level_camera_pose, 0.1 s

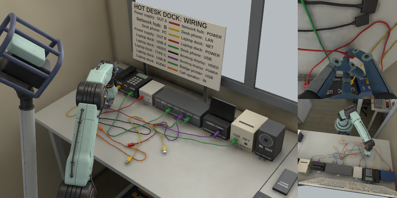R -285 1143 1565, -14 97 18, -62 -23 75, 19, tips 0 29 102, 11 3 148, -12 3 148. Base. Camera 1179, -4 58 81, 100 7 0
R429786641486597518438477575019t500500500i500500500m500500500 B500500500

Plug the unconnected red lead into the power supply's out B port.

R431785640487597519445477581015t500500501i480497490m521497489
